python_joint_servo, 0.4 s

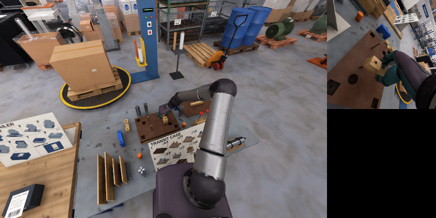R joints 21 64 32 83 15 43 -126, 567 119 936, 18 6 -98, -29 96 1, 25, tips 15 26 124, 24 66 125, 6 66 125, -10 43 56, -22 42 51. Torso joints 820. Base. Camera 20 149 1700, 63 -4 -77, -6 -100 0
arm.servo_j([0.365, 1.115, 0.559, 1.456, 0.262, 0.746, -2.205])
arm.gripper.move(0.025)
arm.move_thumb(0.015, 0.026, 0.124)
arm.move_index(0.024, 0.066, 0.125)
arm.move_middle(0.006, 0.066, 0.125)
arm.move_ring(-0.010, 0.043, 0.056)
arm.move_little(-0.022, 0.042, 0.051)
torso.move(0.820)
base.move(0.000, 0.000, 0.000)

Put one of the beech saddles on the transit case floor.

arm.servo_j([0.359, 1.160, 0.554, 1.439, 0.256, 0.724, -2.222])
arm.gripper.move(0.010)
arm.move_thumb(0.017, 0.044, 0.119)
arm.move_index(0.023, 0.056, 0.122)
arm.move_middle(0.005, 0.059, 0.122)
arm.move_little(-0.021, 0.041, 0.052)
